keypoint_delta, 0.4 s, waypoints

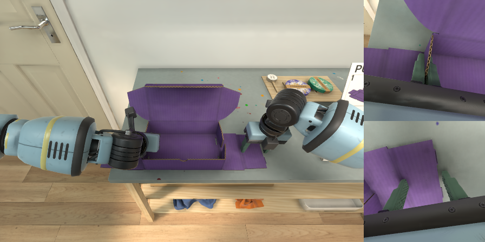R 241 512 313, -4 100 6, 100 4 -1, 65. L -114 502 358, 7 71 70, 99 0 -10, 2. Base. Head 0 50. Camera 527, 0 76 65, 100 0 0

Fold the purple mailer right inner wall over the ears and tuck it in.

R491502500499499500489503500 L500504500503500500494500500 B500500500
